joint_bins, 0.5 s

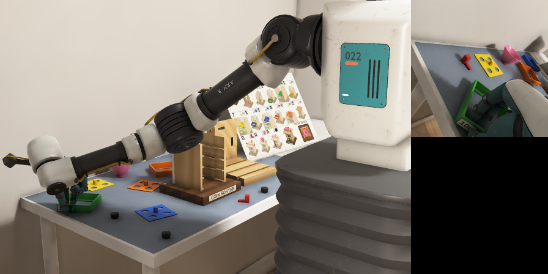R joints 13 50 53 11 -100 119, 214 -730 20, -13 -8 -99, -82 -55 15, 7, tips 15 36 124, 24 58 125, 6 57 125, -10 40 66, -22 39 60. Torso joints 343. Base. Camera 921 359 516, -73 -63 -24, -65 76 -1

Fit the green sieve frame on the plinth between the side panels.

128 128 128 128 128 128 0 129 134 126 127 125 127 128 125 127 128 128 126 128 128 128 128 128 128 128
